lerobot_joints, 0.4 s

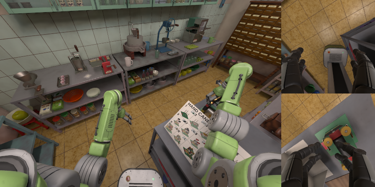R joints 34 29 67 17 62 -150 121, 527 -502 189, -1 0 -100, -6 -100 0, 38, tips 18 -27 146, 18 27 146, -18 26 147, -18 -26 147. L joints -8 -35 92 58 116 152 -146, 434 148 88, 0 0 -100, 0 -100 0, 126, tips 18 74 147, 18 -74 147, -18 -74 147, -18 74 147. Torso joints 680. Base. Camera 113 0 708, 69 1 -72, 1 -100 0
{"right_j1.pos": 34.3, "right_j2.pos": 29.2, "right_j3.pos": 67.0, "right_j4.pos": 17.1, "right_j5.pos": 61.5, "right_j6.pos": -149.9, "right_j7.pos": 120.8, "right_grip.pos": 30, "right_thumb_x.pos": 18.2, "right_thumb_y.pos": -27.0, "right_thumb_z.pos": 146.3, "right_index_x.pos": 18.4, "right_index_y.pos": 27.0, "right_index_z.pos": 146.3, "right_middle_x.pos": -18.4, "right_middle_y.pos": 26.5, "right_middle_z.pos": 146.5, "right_ring_x.pos": -18.4, "right_ring_y.pos": -26.1, "right_ring_z.pos": 146.5, "left_j1.pos": -7.9, "left_j2.pos": -35.3, "left_j3.pos": 92.0, "left_j4.pos": 57.8, "left_j5.pos": 116.3, "left_j6.pos": 152.2, "left_j7.pos": -145.8, "left_grip.pos": 100, "left_thumb_x.pos": 18.4, "left_thumb_y.pos": 74.0, "left_thumb_z.pos": 146.6, "left_index_x.pos": 18.4, "left_index_y.pos": -74.1, "left_index_z.pos": 146.5, "left_middle_x.pos": -18.4, "left_middle_y.pos": -74.1, "left_middle_z.pos": 146.5, "left_ring_x.pos": -18.4, "left_ring_y.pos": 74.1, "left_ring_z.pos": 146.5, "t1.pos": 680.4, "forward.pos": 0.0, "left.pos": 0.0, "turn_left.pos": 0.0}

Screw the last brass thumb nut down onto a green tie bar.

{"right_j1.pos": 35.0, "right_j2.pos": 30.5, "right_j3.pos": 62.7, "right_j4.pos": 20.3, "right_j5.pos": 61.4, "right_j6.pos": -149.4, "right_j7.pos": 90.6, "right_grip.pos": 30, "right_thumb_x.pos": 18.6, "right_thumb_y.pos": -27.3, "right_thumb_z.pos": 146.2, "right_index_x.pos": 18.4, "right_index_y.pos": 27.3, "right_index_z.pos": 146.1, "right_middle_x.pos": -18.4, "right_middle_y.pos": 26.8, "right_middle_z.pos": 146.9, "right_ring_x.pos": -18.4, "right_ring_y.pos": -26.4, "right_ring_z.pos": 146.6, "left_j1.pos": -7.9, "left_j2.pos": -35.1, "left_j3.pos": 91.0, "left_j4.pos": 58.3, "left_j5.pos": 116.8, "left_j6.pos": 151.7, "left_j7.pos": -145.4, "left_grip.pos": 100, "left_thumb_x.pos": 18.4, "left_thumb_y.pos": 74.0, "left_thumb_z.pos": 146.6, "left_index_x.pos": 18.4, "left_index_y.pos": -74.1, "left_index_z.pos": 146.5, "left_middle_x.pos": -18.4, "left_middle_y.pos": -74.1, "left_middle_z.pos": 146.5, "left_ring_x.pos": -18.4, "left_ring_y.pos": 74.1, "left_ring_z.pos": 146.5, "t1.pos": 683.8, "forward.pos": 0.0, "left.pos": 0.1, "turn_left.pos": 0.0}
